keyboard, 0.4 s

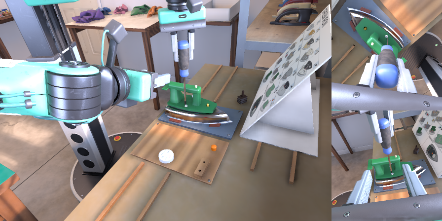R -51 222 441, 46 35 82, 87 1 -50, 52. L 23 231 570, -1 100 1, -100 -1 -9, 29. Base. Camera 1254, -6 58 81, 99 11 0

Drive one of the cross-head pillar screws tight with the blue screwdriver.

L> a1 q49 x11
